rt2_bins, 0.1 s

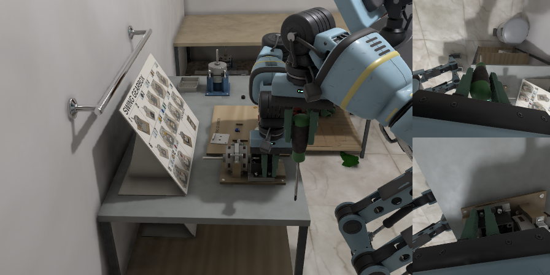R 458 102 43, 0 0 -100, 100 -6 0, 15. L 437 347 301, -1 1 -100, 96 -26 -1, 33. Base. Camera 596 1053 721, 3 -86 -51, -100 -2 -3

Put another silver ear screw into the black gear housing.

0 128 128 132 128 128 128 203 128 128 128 128 128 128 255 128 128 128
